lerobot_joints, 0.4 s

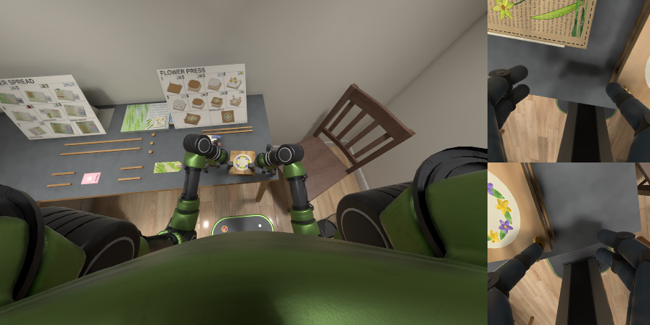R joints -6 -16 129 40 -93 120, 362 -112 52, 3 6 -100, -26 -96 -6, 60, tips 0 -39 146, 12 38 146, -12 37 147. L joints -16 -5 122 31 -106 118, 393 94 59, 0 15 -99, 1 -99 -15, 86, tips 0 51 146, 12 -52 147, -12 -52 147. Torso joints 599. Base. Camera 86 -6 782, 41 -3 -91, -9 -100 0
{"right_j1.pos": -6.3, "right_j2.pos": -16.2, "right_j3.pos": 129.3, "right_j4.pos": 39.7, "right_j5.pos": -92.7, "right_j6.pos": 120.4, "right_grip.pos": 47, "right_thumb_x.pos": 0.0, "right_thumb_y.pos": -38.9, "right_thumb_z.pos": 146.1, "right_index_x.pos": 11.5, "right_index_y.pos": 38.0, "right_index_z.pos": 146.4, "right_middle_x.pos": -11.5, "right_middle_y.pos": 37.5, "right_middle_z.pos": 146.8, "left_j1.pos": -15.8, "left_j2.pos": -4.7, "left_j3.pos": 122.3, "left_j4.pos": 31.4, "left_j5.pos": -105.6, "left_j6.pos": 118.3, "left_grip.pos": 68, "left_thumb_x.pos": 0.0, "left_thumb_y.pos": 51.0, "left_thumb_z.pos": 145.9, "left_index_x.pos": 11.5, "left_index_y.pos": -51.8, "left_index_z.pos": 146.7, "left_middle_x.pos": -11.5, "left_middle_y.pos": -51.7, "left_middle_z.pos": 146.9, "t1.pos": 598.5, "forward.pos": 0.0, "left.pos": 0.0, "turn_left.pos": 0.0}

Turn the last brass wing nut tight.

{"right_j1.pos": -8.8, "right_j2.pos": -15.7, "right_j3.pos": 126.7, "right_j4.pos": 35.8, "right_j5.pos": -92.0, "right_j6.pos": 121.4, "right_grip.pos": 56, "right_thumb_x.pos": 0.0, "right_thumb_y.pos": -49.7, "right_thumb_z.pos": 147.1, "right_index_x.pos": 11.5, "right_index_y.pos": 38.3, "right_index_z.pos": 146.5, "right_middle_x.pos": -11.5, "right_middle_y.pos": 37.8, "right_middle_z.pos": 146.9, "left_j1.pos": -19.7, "left_j2.pos": -2.3, "left_j3.pos": 120.0, "left_j4.pos": 30.2, "left_j5.pos": -103.6, "left_j6.pos": 121.6, "left_grip.pos": 69, "left_thumb_x.pos": 0.0, "left_thumb_y.pos": 53.0, "left_thumb_z.pos": 145.1, "left_index_x.pos": 11.5, "left_index_y.pos": -52.1, "left_index_z.pos": 146.7, "left_middle_x.pos": -11.5, "left_middle_y.pos": -52.2, "left_middle_z.pos": 146.8, "t1.pos": 596.8, "forward.pos": 0.1, "left.pos": 0.2, "turn_left.pos": 0.0}
